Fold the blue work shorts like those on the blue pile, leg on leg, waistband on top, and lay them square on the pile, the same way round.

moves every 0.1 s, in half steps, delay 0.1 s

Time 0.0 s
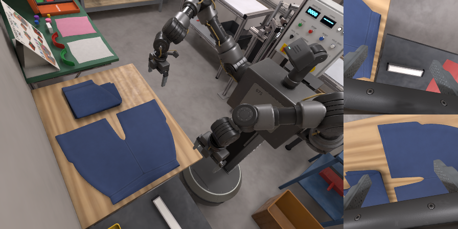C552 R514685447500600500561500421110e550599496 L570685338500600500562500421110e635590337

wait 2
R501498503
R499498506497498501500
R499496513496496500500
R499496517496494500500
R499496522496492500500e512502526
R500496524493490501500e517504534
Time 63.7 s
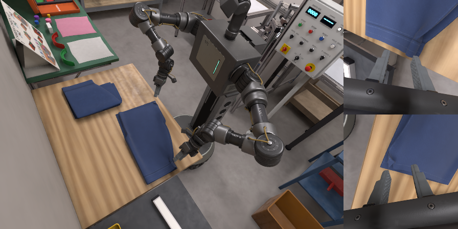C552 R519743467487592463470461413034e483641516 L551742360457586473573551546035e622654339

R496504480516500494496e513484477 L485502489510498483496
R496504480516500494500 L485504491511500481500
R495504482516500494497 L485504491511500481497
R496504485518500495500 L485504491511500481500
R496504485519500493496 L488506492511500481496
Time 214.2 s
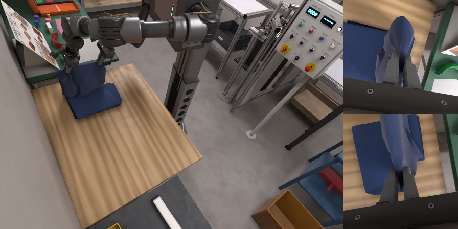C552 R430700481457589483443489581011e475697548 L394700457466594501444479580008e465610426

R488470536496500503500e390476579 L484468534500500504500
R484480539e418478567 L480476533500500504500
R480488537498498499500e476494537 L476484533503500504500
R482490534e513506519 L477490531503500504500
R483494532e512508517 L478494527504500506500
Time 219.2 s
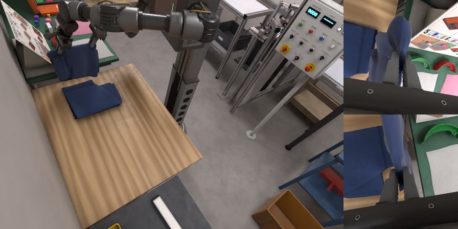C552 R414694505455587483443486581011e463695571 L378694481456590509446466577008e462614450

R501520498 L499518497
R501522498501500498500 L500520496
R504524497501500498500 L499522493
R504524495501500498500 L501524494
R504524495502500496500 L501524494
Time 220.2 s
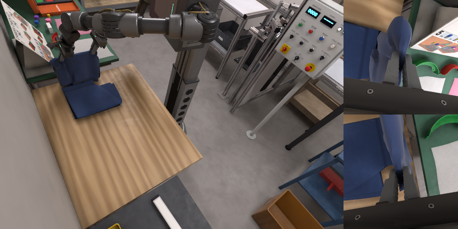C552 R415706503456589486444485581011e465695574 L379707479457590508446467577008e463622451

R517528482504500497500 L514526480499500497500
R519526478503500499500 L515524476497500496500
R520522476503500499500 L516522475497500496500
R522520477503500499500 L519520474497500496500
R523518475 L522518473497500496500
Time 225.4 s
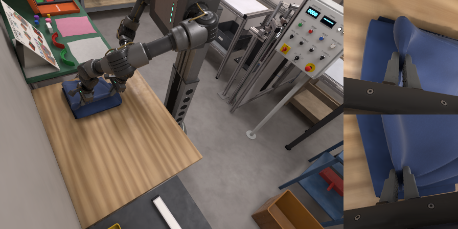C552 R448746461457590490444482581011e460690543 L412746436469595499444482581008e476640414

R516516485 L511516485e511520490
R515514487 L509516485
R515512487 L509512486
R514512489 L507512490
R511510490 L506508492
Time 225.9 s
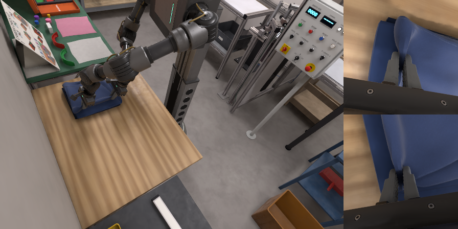C552 R451750458457590490444482581011e462690539 L415750433469595499444482581008e478643412

hold
R508502497
hold
hold
R511502492499500497510 L507502490498500499512
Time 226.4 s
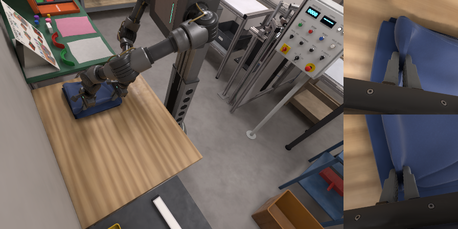C552 R451751457457589490444482581011e462690539 L415751433468595499444482581008e478643411

R515502487499500497523 L509502485498500499526
R517500483497500496500 L513502482497500496500
R513500482494500495518 L514502480494500495537
R512498484492500494500 L511498485492500494500
R510498487492500494512 L510498489492500494520
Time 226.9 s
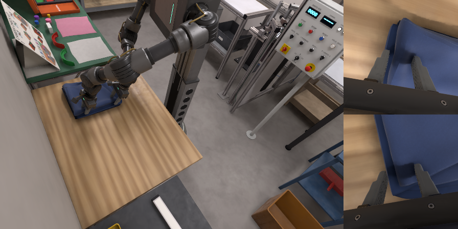C552 R454751454459590487443486581048e464690537 L418751429471596496443486581048e479642410

R510496487494500495500 L509496491494500495500
R510496489495500496506 L510496489494500495506
R508492488495500496500 L508494488
R506490492 L506492492496500498500
R502494496496500498500
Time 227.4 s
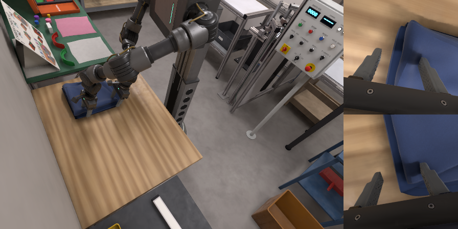C552 R456749451463591483443492582066e465690537 L419749426474596491443492582066e478641410

R502496501498500499503 L502494501498500499503
R501490503 L501488503
R502478501499500502503 L499478502501500498503
R502470501 L499472502
R501466503499500502504 L501468503501500498504
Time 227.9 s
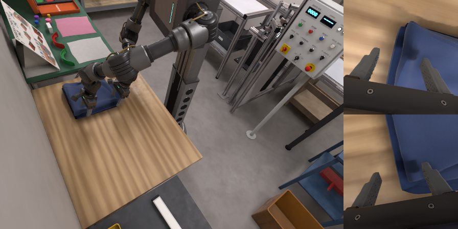C552 R456745451462591481443493582072e465690538 L419745427475596491443493582072e477638409

R502464505499500502500 L500464504
R501460507498500504505 L498460504501500498505
R501458507498500504500 L497458505
R501458507498500504504 L497454505502500496503
R502458510497500505500 L497454507504500495500
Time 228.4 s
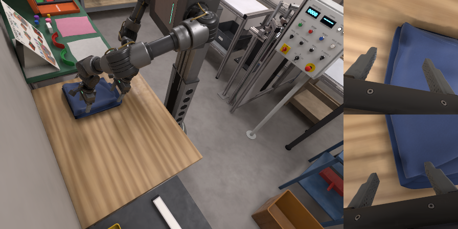C552 R457734453460589480443493582085e463690540 L419734428477597492443493582084e477631406

R500454513495498506503 L494450508506500496504
R499454517495498506500e472492513 L493450510507500494500
R495454520495500506504 L492448512507500494504
R493456523497500507500 L490448513508500493500
R494456526497500507504 L490448513508500493504
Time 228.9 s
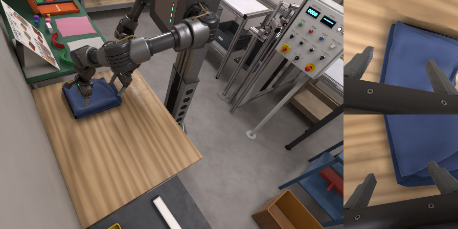C552 R456723458455586476443493582096e456688543 L417721430481598498442491581096e475622404

R493456530497500507500 L486446516507500494500
R492456532494500508504 L486448516507500494504e489462510
R488460534494500508500 L484450515507500494500
R488462534495500506503 L483452517507502494503
R489464537497500505500 L483454517507502494500
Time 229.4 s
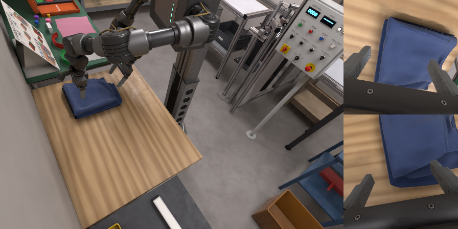C552 R454712466450582472443493582103e448685549 L413708434486599504442488581103e473614406

R488466536497498507503 L482456514507500494503
R488470534497498507500 L484460515507500494500
R488474534496500505500 L484462515504500495500
R489476532496500505500 L482466514504500495500
R490478531497500505504 L485470513504500495504
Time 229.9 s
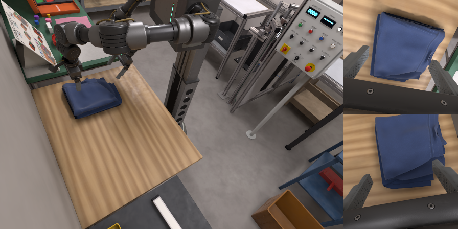C552 R451705475446578468442493581110e442682556 L409699438490599509442487580110e470608411

R491482529498500504500 L486472511504500497500
R493484523498500504500e483488518 L489476510504500497500
R495490515e486488511 L494486504503500499500
hold
L500500500
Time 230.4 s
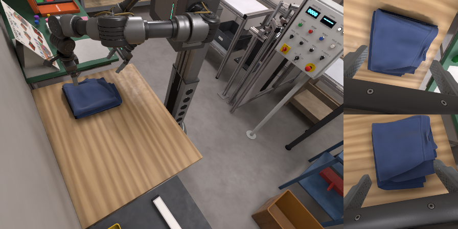C552 R449702479444576467442493581110e438680559 L407695440491599511442486580110e469606415

hold
hold
L512500497498500504500
L526498492497500507500
L538496489495500511500
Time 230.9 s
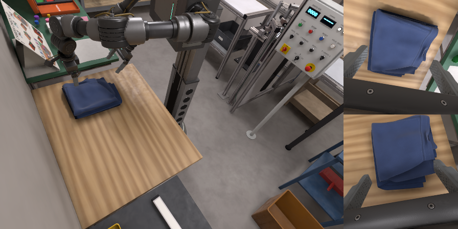C552 R449702479444576467443493582110e438680559 L410695439488599509442485580110e471605410

L542496486494500513500
L546496486494500513500
L546494486494500513500
L548494487493500514500
L552496487491502515500
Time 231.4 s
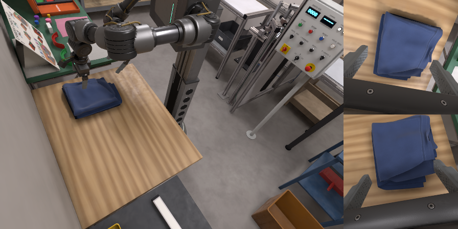C552 R450702479444576467442493581110e438680559 L420694435477597504444483581110e479604396

L556494484492502516500
L557494482492500516500
L559494483492500516500e533492462
L558496485492500516500
L555494486492500516500
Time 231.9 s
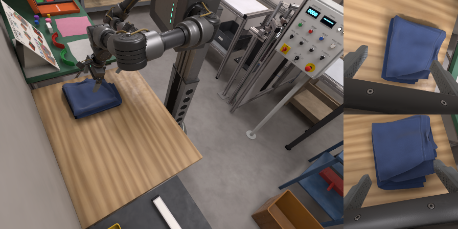C552 R450702479444576467442493581110e438680559 L436692431461592497447481583110e489603385

L553494485491500514500
L551494486491500514500
L551496486493500514500
L548496487493500514500
L544496487494500513500
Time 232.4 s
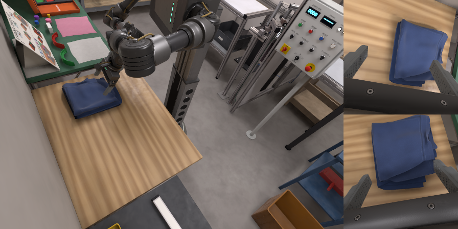C552 R450702479444576467442493581110e438680559 L448691427451587492449479584110e495603379

L538496489493500510500
L532496493494500508500
L518498495
hold
L501500498500500500500
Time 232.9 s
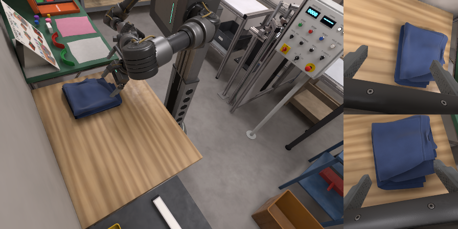C552 R450702479444576467443493582110e438680559 L454690426446583489451479585110e496604378

hold
hold
hold
hold
hold
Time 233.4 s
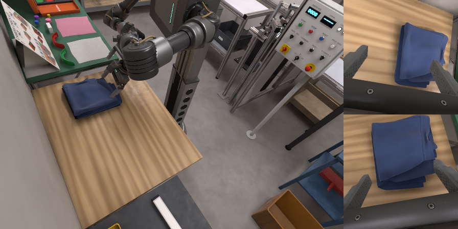C552 R450702479444576467443493581110e438680559 L454690426446583489451479585110e496604378

hold
hold
hold
hold
hold
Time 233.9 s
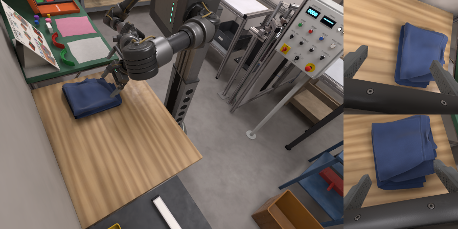C552 R450702479444576467443493581110e438680559 L454690425446583489451479585110e496604378

done
